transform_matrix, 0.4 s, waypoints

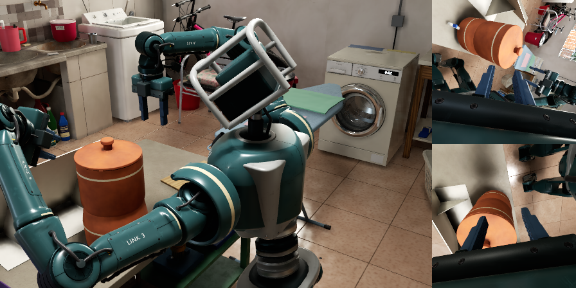R 350 5 404, 0 -1 -100, -100 0 0, 60. L 358 342 444, 30 -75 -59, 16 -58 80, 32. Base. Camera -447 901 865, 50 -76 -41, -84 -55 0
right matrix: -0.003 -1.000 -0.001 0.350 -1.000 0.003 -0.007 0.005 0.007 0.001 -1.000 0.404; gripper: 0.060
left matrix: 0.941 0.157 0.298 0.358 0.333 -0.575 -0.747 0.342 0.054 0.803 -0.594 0.444; gripper: 0.032
base: 0.000 0.000 0.000

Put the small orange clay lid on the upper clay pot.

done
